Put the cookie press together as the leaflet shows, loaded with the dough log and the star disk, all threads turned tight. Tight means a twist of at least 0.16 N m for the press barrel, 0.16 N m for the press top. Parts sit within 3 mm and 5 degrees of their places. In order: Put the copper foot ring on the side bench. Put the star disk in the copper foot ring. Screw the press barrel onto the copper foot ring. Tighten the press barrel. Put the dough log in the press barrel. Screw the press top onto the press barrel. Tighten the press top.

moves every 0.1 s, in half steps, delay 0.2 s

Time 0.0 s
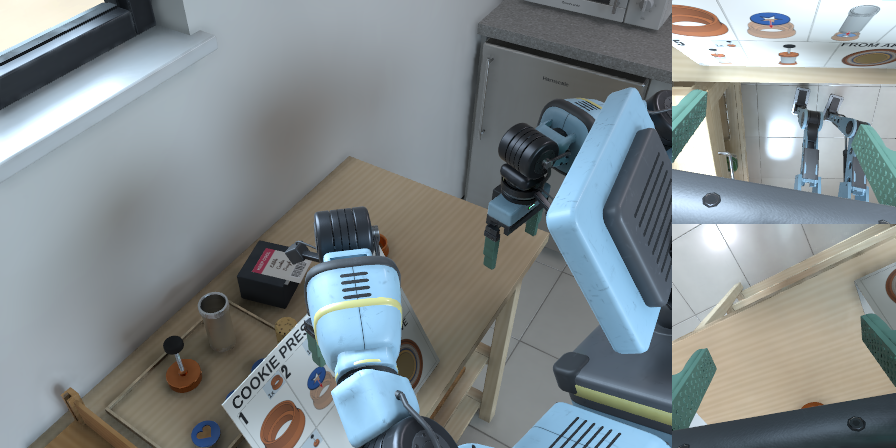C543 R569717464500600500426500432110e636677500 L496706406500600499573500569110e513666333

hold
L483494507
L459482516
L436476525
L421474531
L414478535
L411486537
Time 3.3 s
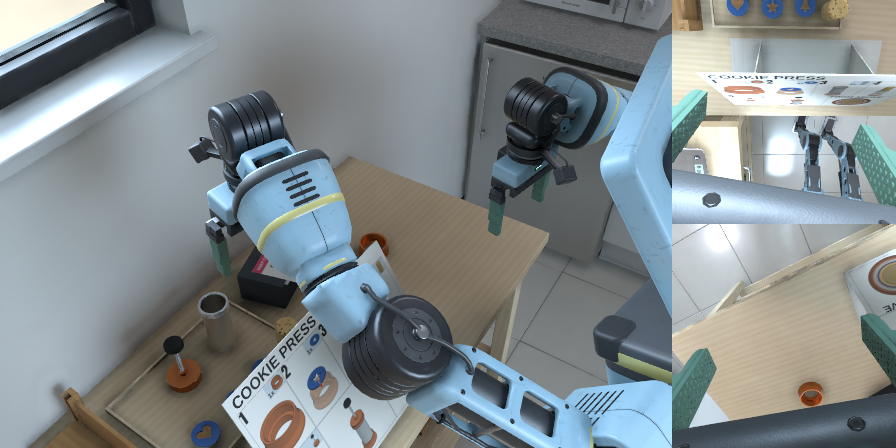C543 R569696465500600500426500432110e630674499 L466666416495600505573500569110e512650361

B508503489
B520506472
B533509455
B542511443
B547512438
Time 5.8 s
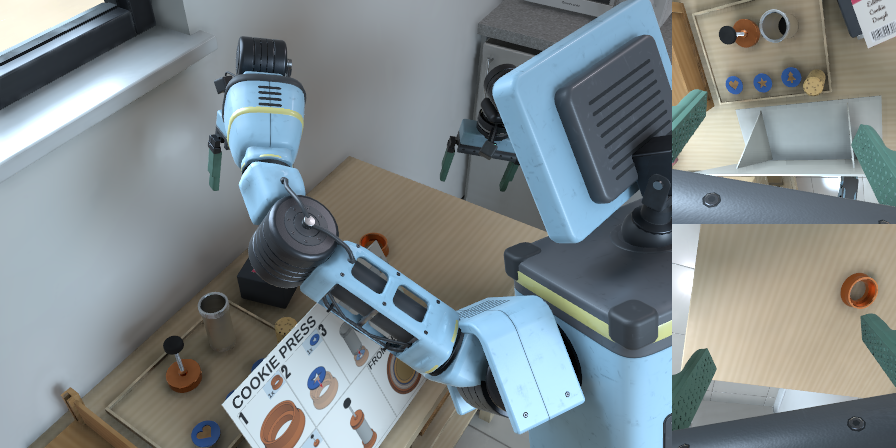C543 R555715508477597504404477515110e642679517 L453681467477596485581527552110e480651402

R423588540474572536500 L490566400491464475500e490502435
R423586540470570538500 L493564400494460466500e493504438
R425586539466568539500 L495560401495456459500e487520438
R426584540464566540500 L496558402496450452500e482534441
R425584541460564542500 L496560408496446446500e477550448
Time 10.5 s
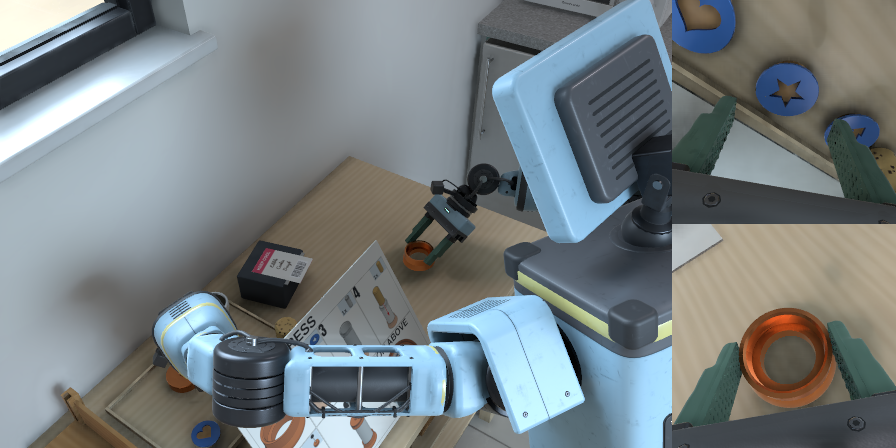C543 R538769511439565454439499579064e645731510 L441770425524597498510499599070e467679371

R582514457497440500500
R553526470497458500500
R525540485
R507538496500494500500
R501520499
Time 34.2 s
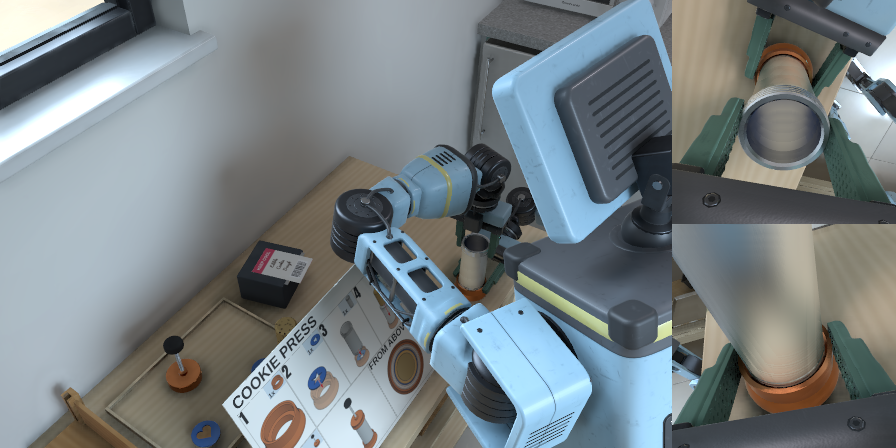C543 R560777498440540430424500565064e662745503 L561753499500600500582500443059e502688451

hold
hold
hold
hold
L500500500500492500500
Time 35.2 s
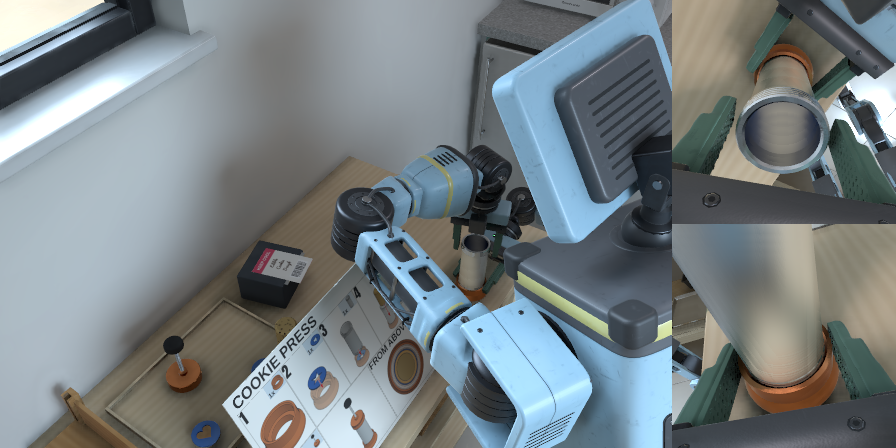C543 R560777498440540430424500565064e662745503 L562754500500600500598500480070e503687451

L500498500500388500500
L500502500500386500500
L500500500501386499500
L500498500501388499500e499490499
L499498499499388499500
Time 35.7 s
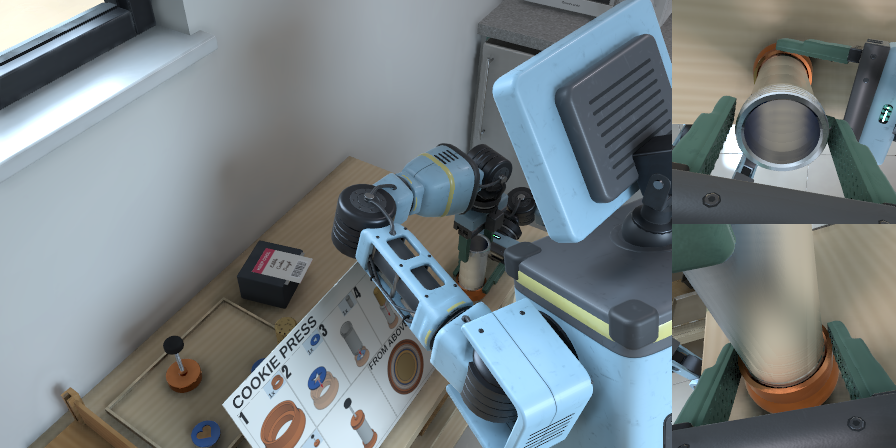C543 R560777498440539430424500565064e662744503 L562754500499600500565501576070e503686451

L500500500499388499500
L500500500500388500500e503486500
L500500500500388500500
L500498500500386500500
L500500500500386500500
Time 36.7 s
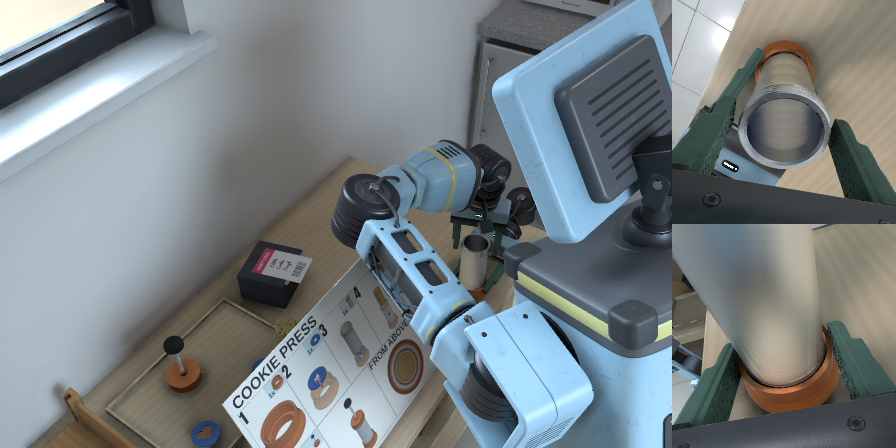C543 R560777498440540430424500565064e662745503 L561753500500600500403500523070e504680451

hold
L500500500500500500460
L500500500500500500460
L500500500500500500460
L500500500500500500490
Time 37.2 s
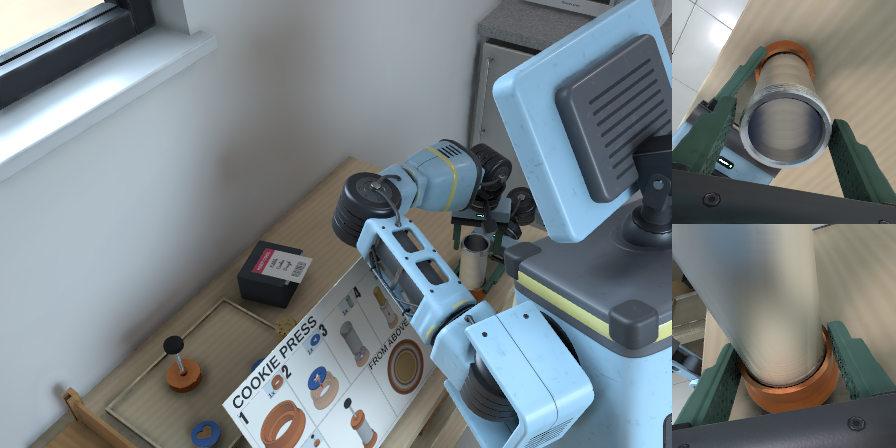C543 R560777498440539430424500565064e662744503 L561753500500600500402500521059e504680451

L500500500500518500490
L500500500500558500490
L500502500500592500500
L500502500500604500500
L500502500500606500500
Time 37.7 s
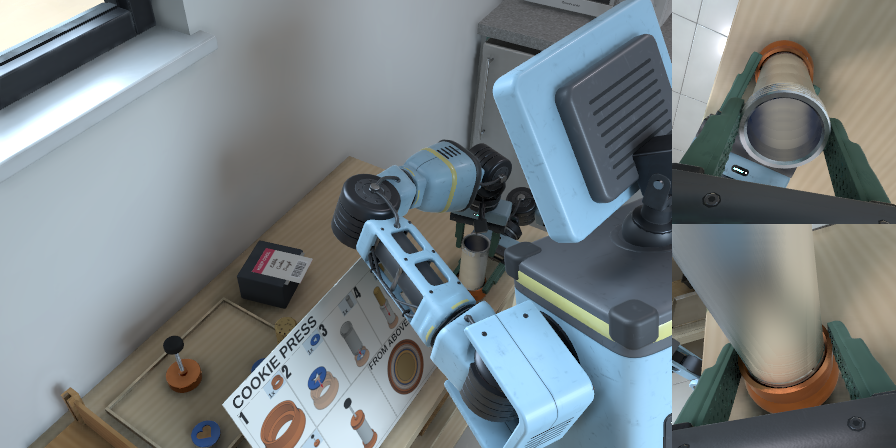C543 R560777498440539430424500565064e662744503 L561753500500600500412500548059e504680451

L500502500501606501500
L500502500501606501500
L500502500501606501500e500502500
L499502501501606501500
L500502503501606501500
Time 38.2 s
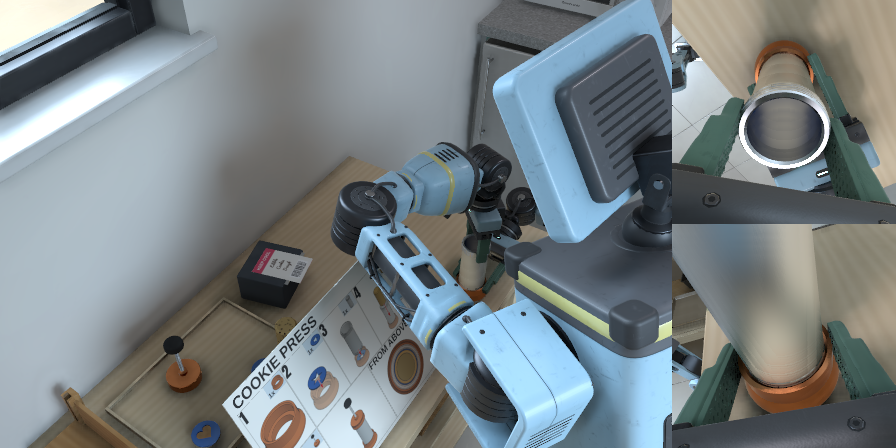C543 R560777498440540430424499565064e662744503 L561753499500600500504500600059e503684451

L500502503501606501500
L501500501501606501500
L501502501503606500500
L501502501501606499500e497502500
L500502503500606500500
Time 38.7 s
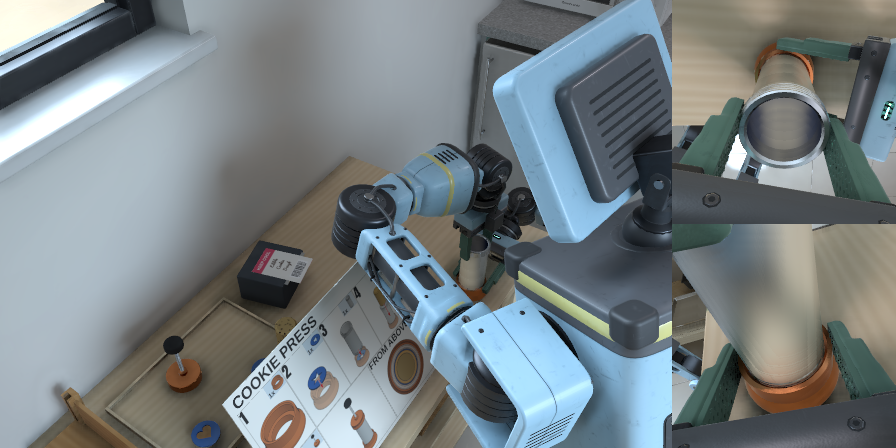C543 R560777498440539430424500565064e662744503 L561753499499600499581501559059e503686451

L501502501500606500500
L501502501501606499500
L501502501501606499500
L501502501500590500500
L501500501500548500500
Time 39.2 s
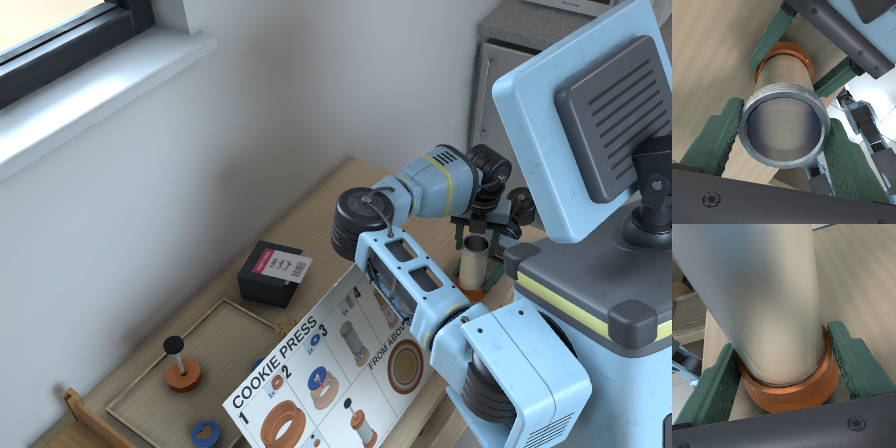C543 R560777498440539430424500565064e662745503 L561753499500600500589500454059e503688451

L501500501500514500511
hold
hold
hold
L499500499501482499500e497492497
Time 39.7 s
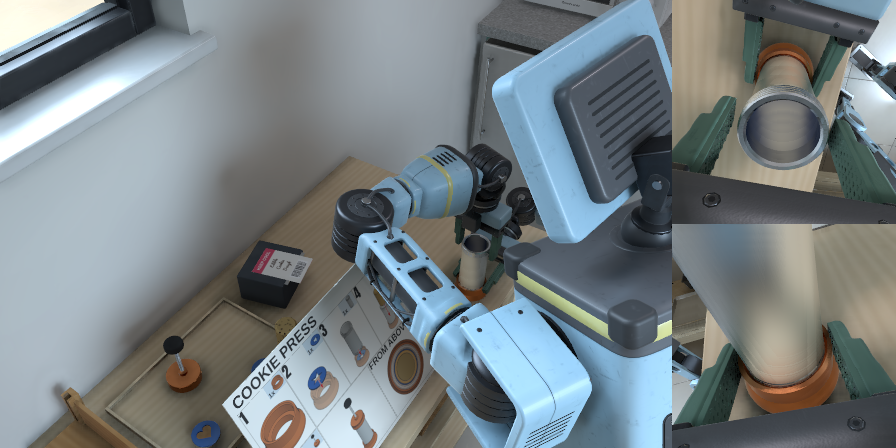C543 R560777498440540430424500565064e662745503 L562753500500600499577500436070e503688451

L499500499501438499500
L500500500500402500500
L500502500500390500500
L500500500500388500500
L500500500499388499500e503490500
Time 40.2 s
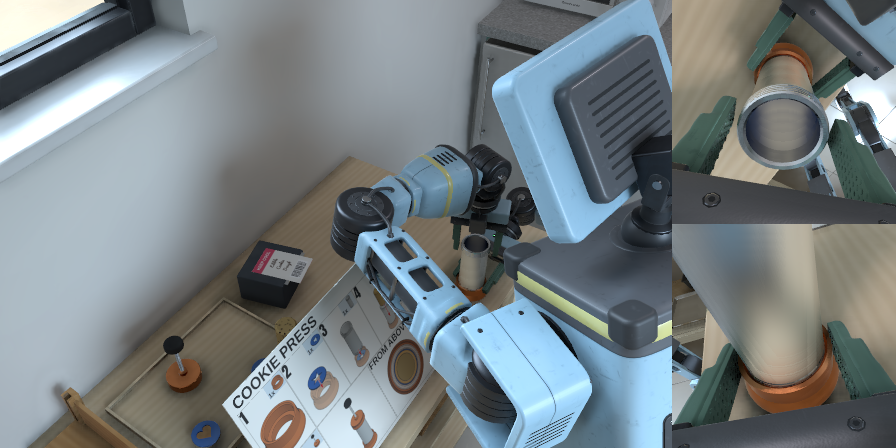C543 R560777498440540430424500565064e662745503 L561753499500600500600500494070e503687451

L500500500499388499500
L500500500500388500500
L500502500500388500500
L500500500501388499500
L500500500501388499500e503486500
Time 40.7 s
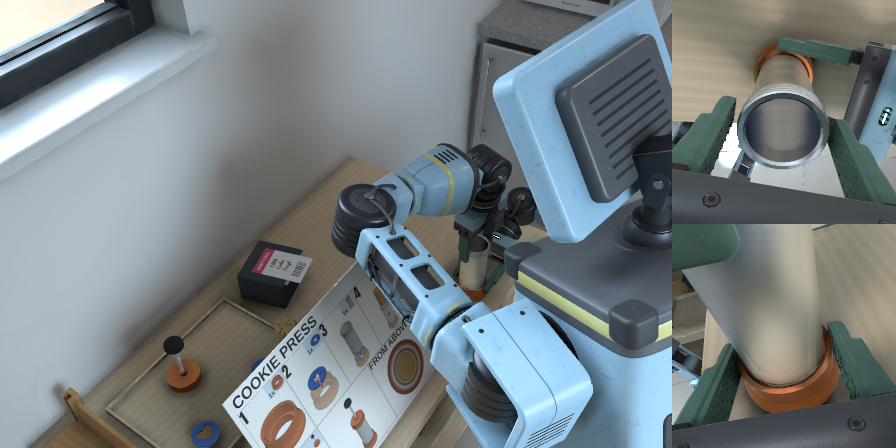C543 R560777498440540430424500565064e662744503 L561754499499600500563501578070e503685451

L500500500500388500500
L500498500500388500500
L500500500500388500500
L500500500501388499500
L500500500501388499500
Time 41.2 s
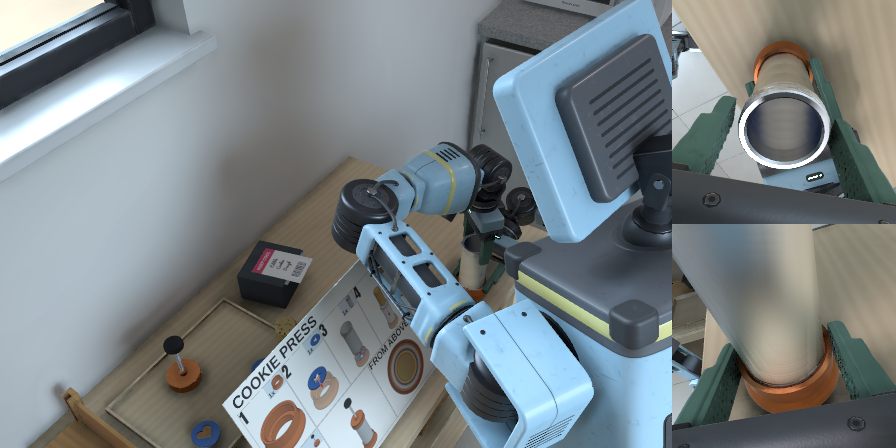C543 R560777498440539430424500565064e662744503 L561753499499600500453500588070e504683451

L500500500499388499500e503488500
L500500500499388499500
L500500500500406500500
L500500500500448500500
hold
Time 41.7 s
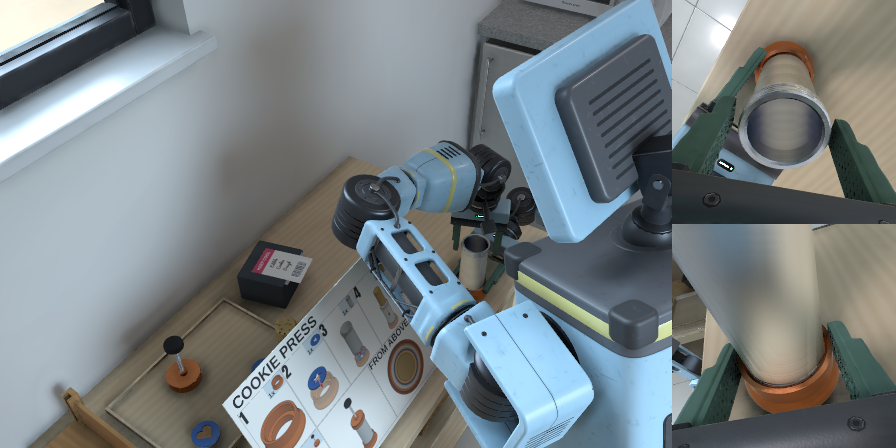C543 R560777498440539430424500565064e662744503 L561753500500600500401500514070e504681451

hold
L500500500500502500460
L500500500500500500460
L500500500500500500460
L501500499500500500490
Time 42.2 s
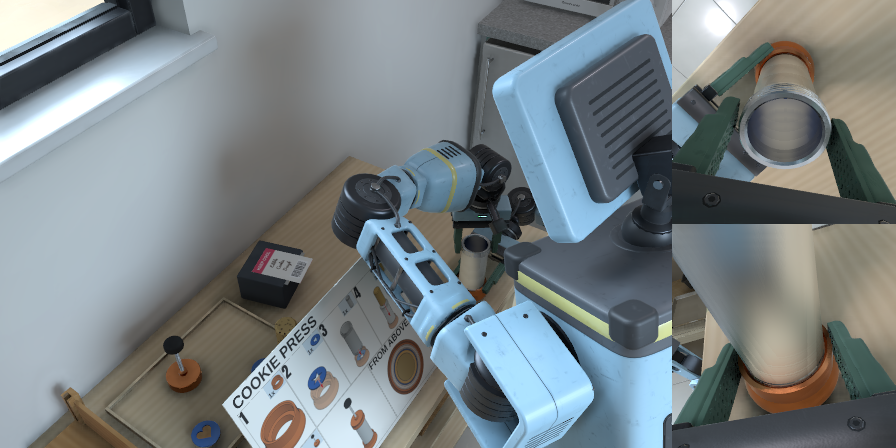C543 R560777498440540430424500565064e662744503 L561753500500600500400500500060e504680451

L501500499500504500490
L500500500500540500490
L500500500500586500500
L500500500500610500500e497506500
L500500500500616500500
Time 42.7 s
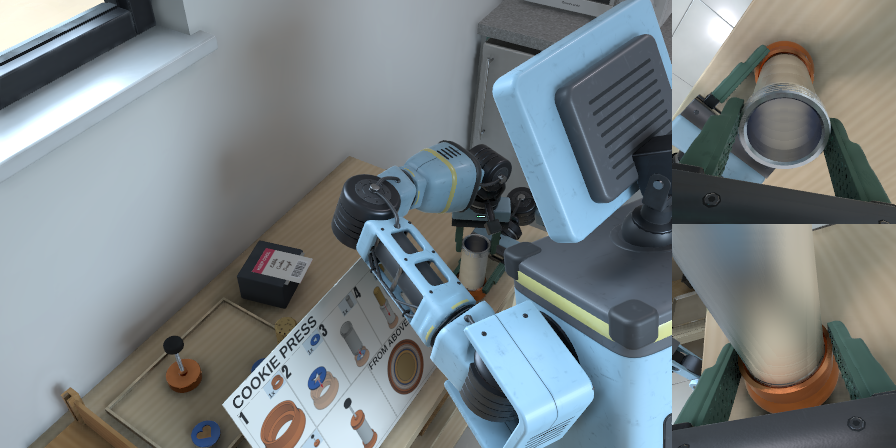C543 R560777498440539430424500565064e662744503 L561754500500600500405500532059e504682451

L500500500501618501500
L500500500501618501500
L500500500501618501500
L499500501500616500500e500504500
L499500501500616500500
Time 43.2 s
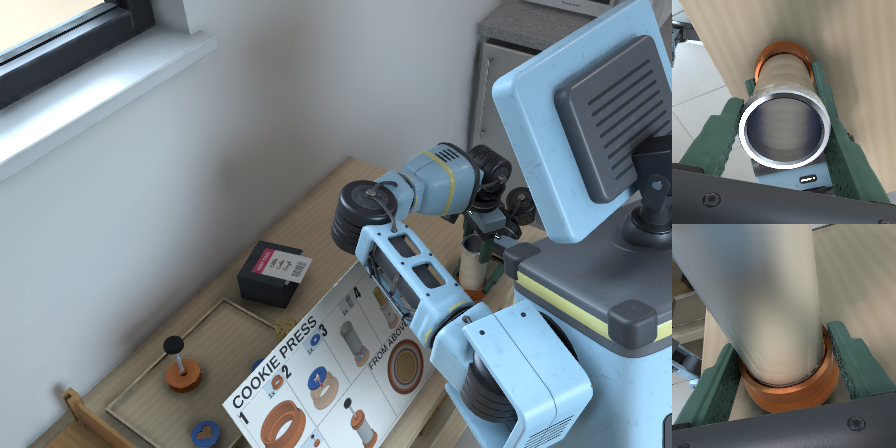C543 R560777498440540430424499565064e662745503 L561754499500600500475500597059e503684451

L500500500501618501500
L500500500501618501500
L501500501503616500500
L500500503501616499500e499502499
L501500501500618500500
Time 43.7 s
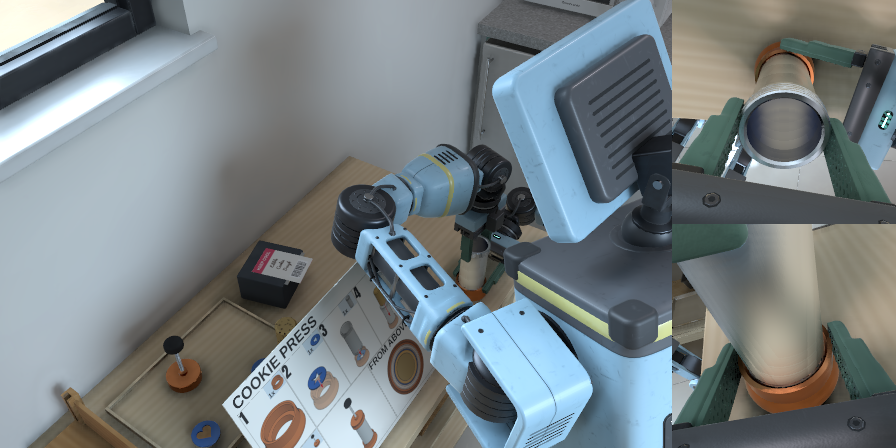C543 R560777499440539430424500565064e662745503 L561754499499600499576501566059e503686451

L501500501501618501500
L500500500501614499500
L500500500501578499500
L500500500500532500500
L503500500500510500500
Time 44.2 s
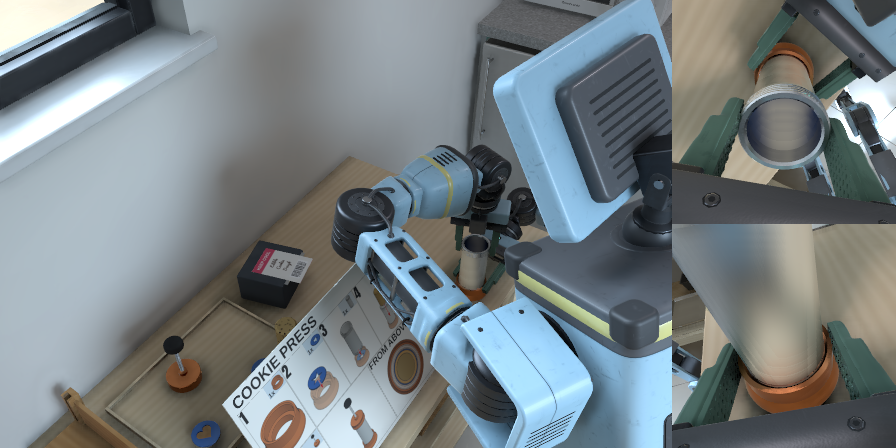C543 R560777499439539431425500566064e662744503 L561754500500600500594500465060e502688451

hold
L501500499500506500513
hold
hold
hold
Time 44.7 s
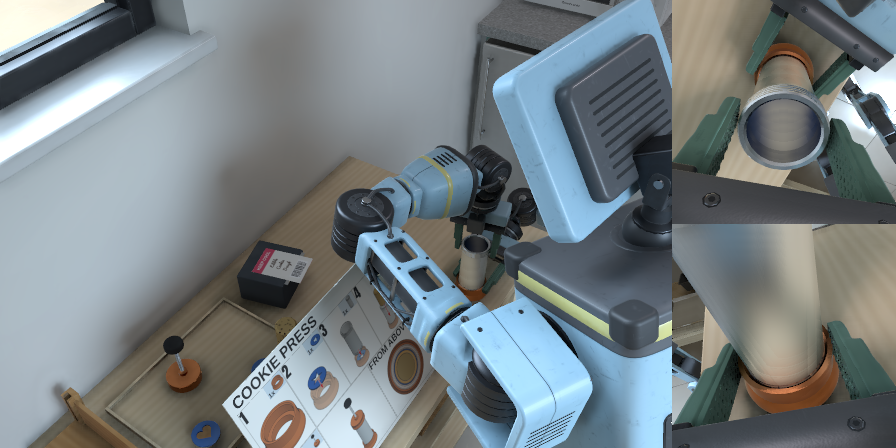C543 R560777498440539430424500565064e662744503 L562754499500600500592500461072e503688451

L500498500
L497474500
L490444502500498500500
L466446501500468500500e481464482
L439472500500430500500
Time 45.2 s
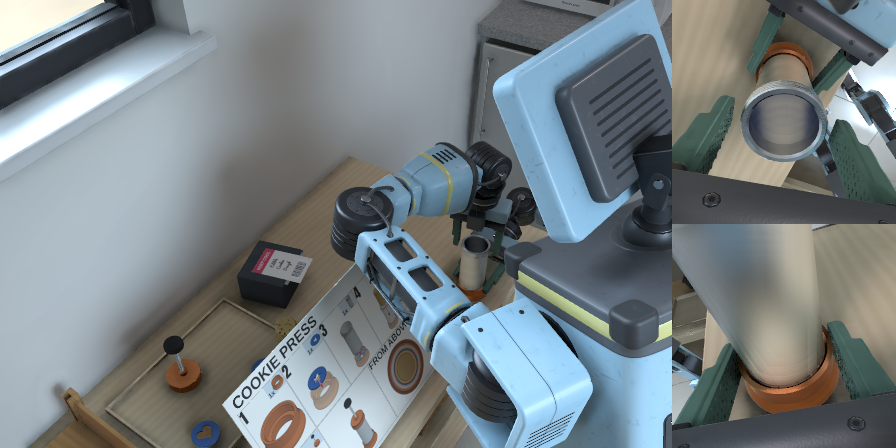C543 R560777498440539430424500565064e662744503 L561748500500600500592500461072e502685450

L419490503500412500500
L411498504499406499500
L410500502499404499500
L410500502500406500500e461490460
L410500502500406500500
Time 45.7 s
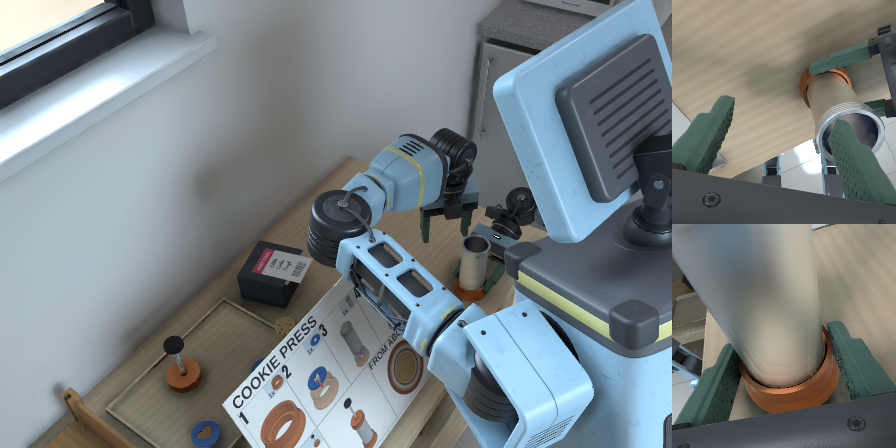C543 R560777498440539430424500565064e662744503 L542744500500600500596500529072e493682443

L411500504500404500500
L411500501500404500500
L411500495500406500500
L412500488500406500500
L413500481500406500500e471494455
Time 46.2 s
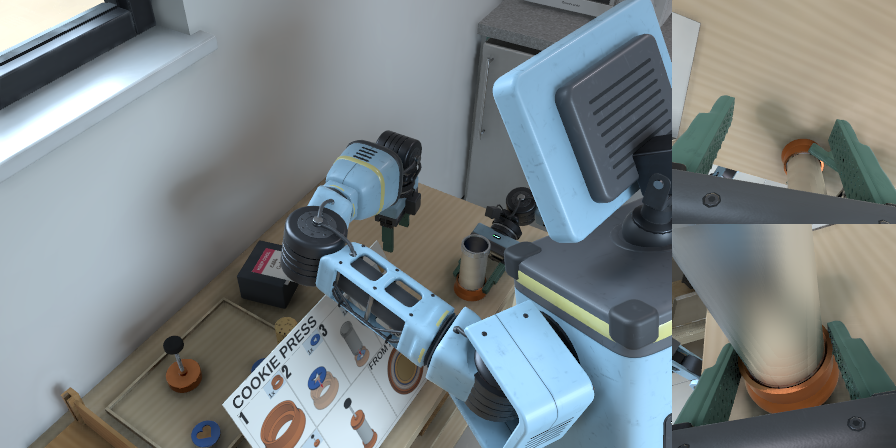C543 R560777498440539430424500565064e662744503 L515744500500600500527500596072e482681431

L416502472500406500500e471492453
L421502464500406500492
L428504454500406500500
L432506444500404500500
L438510435500404500500
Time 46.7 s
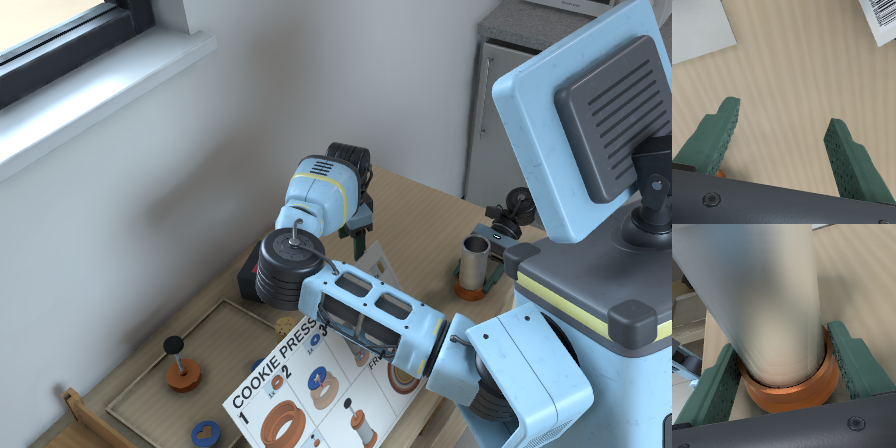C543 R560777498440539430424500565064e662745503 L492744491500600500441500581064e474681417

L442510431500406500500e474500426
L443510432500406500500e478500424
L443510432500404500500e483506431
L442510431499404499500e485508428
L442508431499406499500
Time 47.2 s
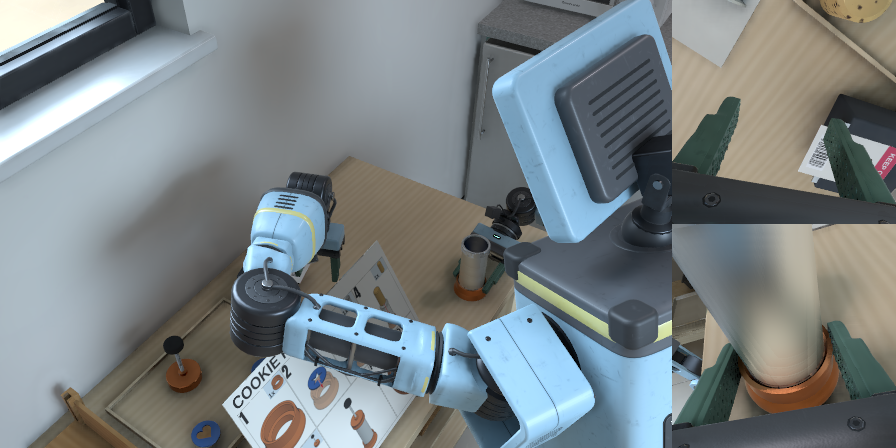C543 R560777498440539430424500565064e662745503 L477747475500600500401500513064e468681401

L446510435499412499500
L453508442500420500500
L469506463500448500500
L488502486
hold
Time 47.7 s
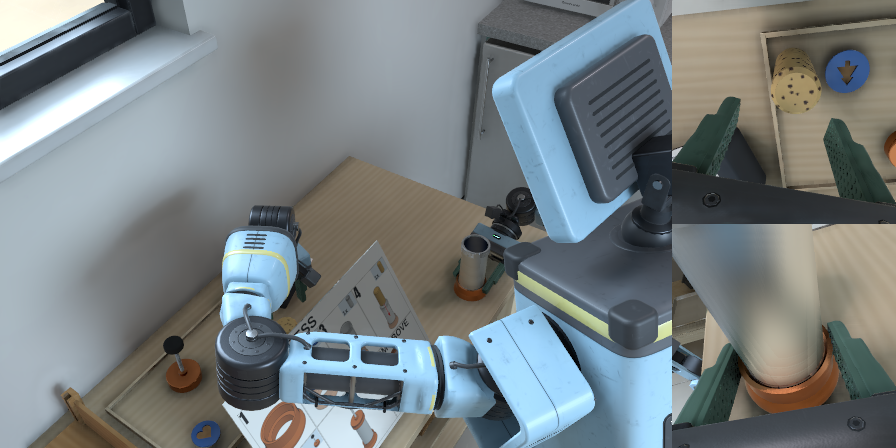C543 R560777498440539430424500565064e662745503 L463749457500600500424500435064e465685380

hold
L504524496
L507550493
L506558494
L501550499
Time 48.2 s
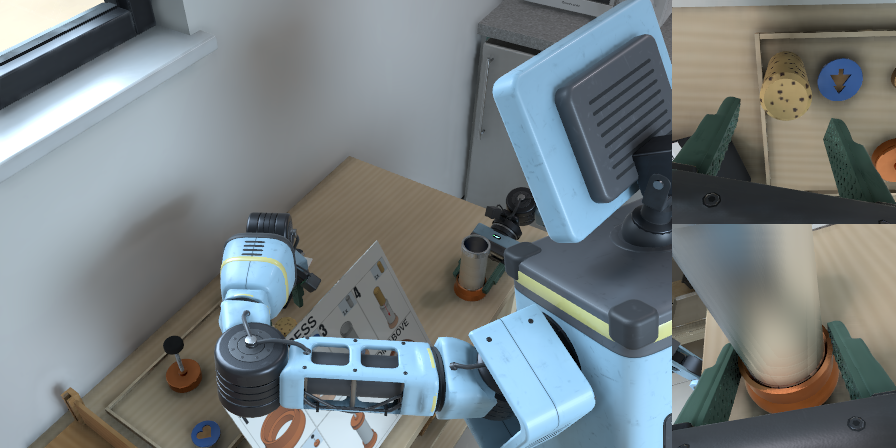C543 R560777498440539430424500565064e662745503 L463755456500600500425500434064e465687380

L500530500
hold
hold
hold
L500500500500498500474
hold
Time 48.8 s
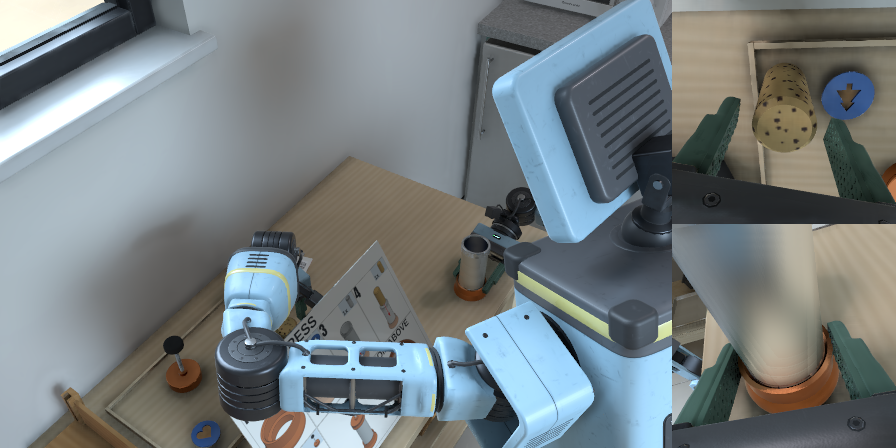C543 R560777498440539430424500565064e662745503 L464762455500600500425500434064e465689380

L500500500500500500500
hold
hold
hold
L503482503
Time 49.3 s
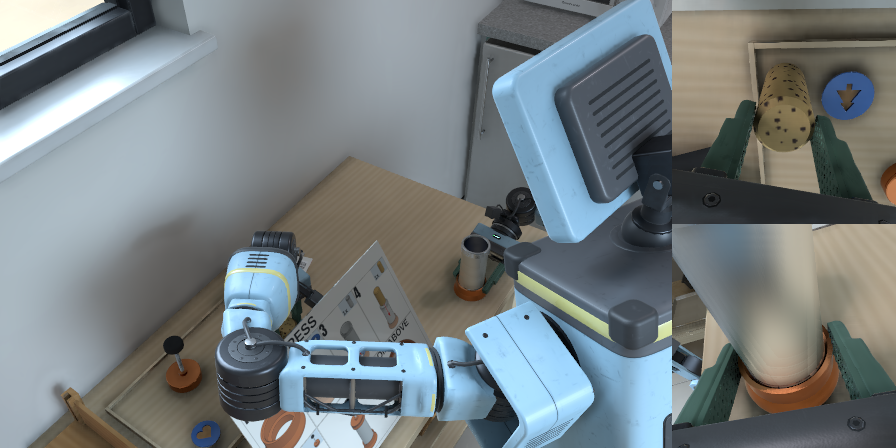C543 R560777498440539430424500565064e662745503 L464762455500600500425500434041e465689380

L510448507500502500500e501478501
L530430523500506500500
L558436547500510500500
L577446565500512500500
L584450569500514500500
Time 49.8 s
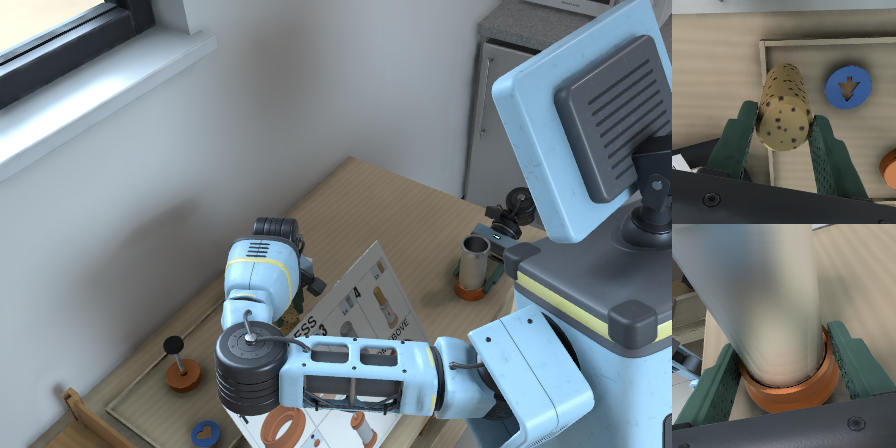C543 R560777498440539430424500565064e662745503 L467753458500600500424500435039e465686382

L584452566500514500500e517466577
L584452563500514500500e523462577
L588454561500514500500
L592458557500514500500
L596460550500514500500
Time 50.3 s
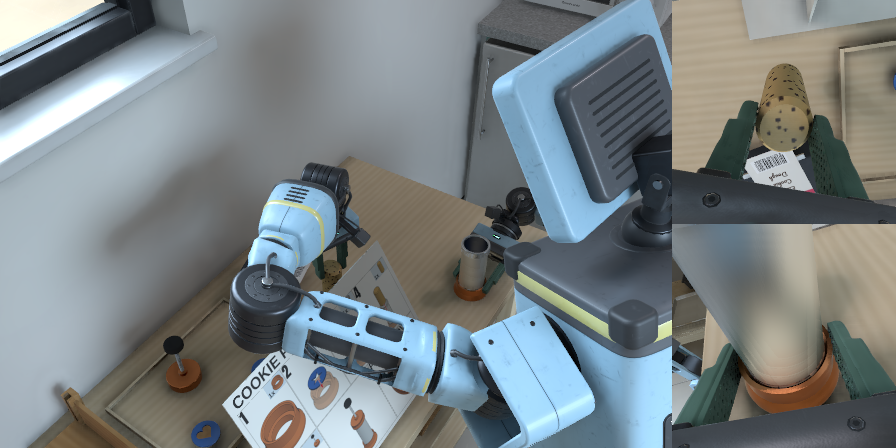C543 R560777498440539430424500565064e662745503 L489739476500600500416500446039e469677401

L603466543500514500500
L606470537500514500500e544472567
L607474533500514500500e550472567
L608476531501514499500e553476564
L611484528501514499500e557484565
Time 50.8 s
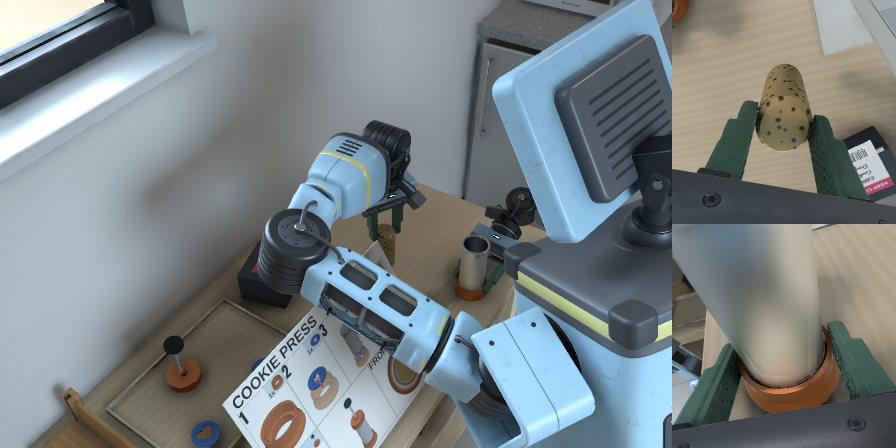C543 R560777498440539430424500565064e662744503 L516729489500600499410499457039e479670422

L612484527500514500500e564482563
L614490525500514500500
L607492524500514500500
L592496519500512500500
L565498513501508499500
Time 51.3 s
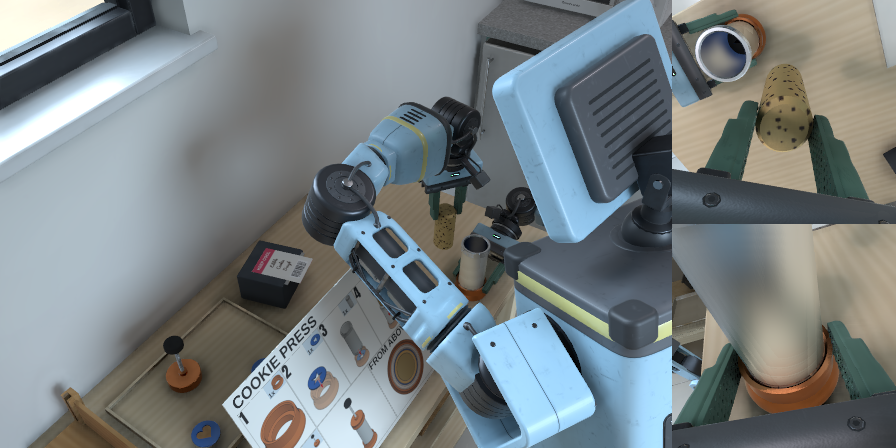C543 R560777498440539430424500565064e662744503 L547724497499600500405499470039e496665439

L530498506
hold
hold
hold
L499508499
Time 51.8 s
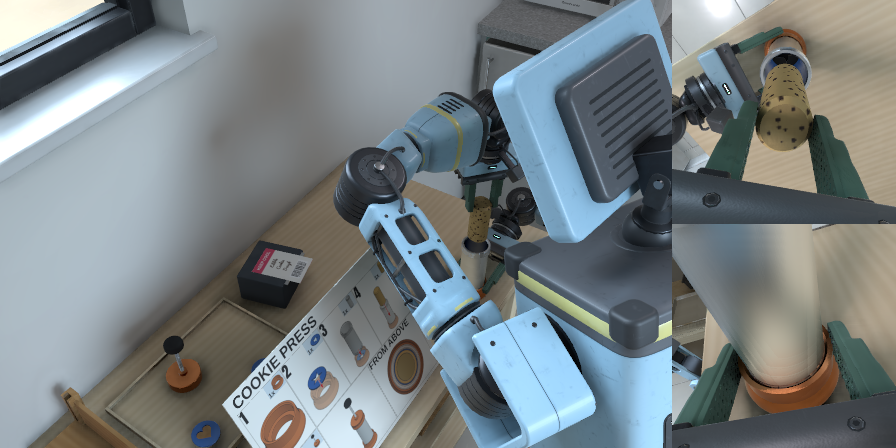C543 R560777498440539430424500565064e662744503 L561724500500600500403500476039e506664447

L500516497
L499522499
L500528500
L500538500
L500548500
